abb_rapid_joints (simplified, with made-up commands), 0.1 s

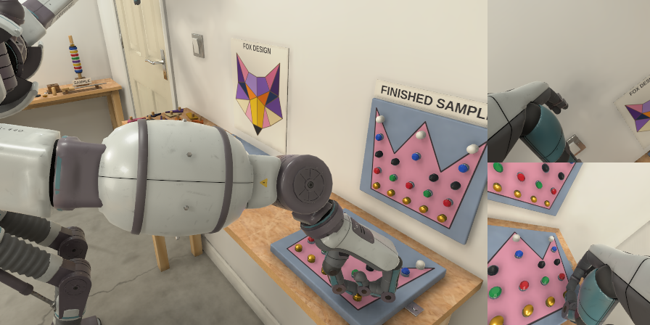R joints 119 94 -103 84 67 -46 42, 599 -856 872, -1 0 -100, 78 -63 -1, 0, tips 24 48 134, 28 66 135, 9 55 93. L joints 150 47 -73 133 73 -101 80, 561 94 1345, 36 3 -93, -93 1 -36, 119, tips 22 14 152, 30 -130 154, 6 -130 154. Torso joints 408. Base. Camera 249 -1147 1346, 39 80 -46, 89 -45 -3
T_ROB_R: MoveAbsJ [118.8,93.7,-103.4,84.3,66.8,-46.0,41.7], v10, fine, tool0;
T_ROB_R: g_MoveTo 0.0;
T_ROB_R: Set_thumb [23.9,48.2,133.6];
T_ROB_R: Set_index [27.6,66.0,135.5];
T_ROB_R: Set_middle [8.8,54.5,92.6];
T_ROB_L: MoveAbsJ [149.5,46.6,-72.7,132.8,73.3,-101.3,80.4], v10, fine, tool0;
T_ROB_L: g_MoveTo 119.0;
T_ROB_L: Set_thumb [21.5,13.5,151.9];
T_ROB_L: Set_index [29.9,-129.7,153.6];
T_ROB_L: Set_middle [5.8,-130.2,154.5];
Set_torso [408.3];
Set_base [0.0,0.0,0.0];

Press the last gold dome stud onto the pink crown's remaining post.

T_ROB_R: MoveAbsJ [117.7,93.1,-104.1,83.5,66.8,-44.4,42.4], v50, fine, tool0;
T_ROB_R: Set_thumb [24.9,51.6,131.5];
T_ROB_R: Set_index [28.7,61.8,133.5];
T_ROB_R: Set_middle [8.8,54.0,89.1];
T_ROB_L: MoveAbsJ [149.5,46.3,-72.9,132.6,73.2,-101.3,80.4], v20, fine, tool0;
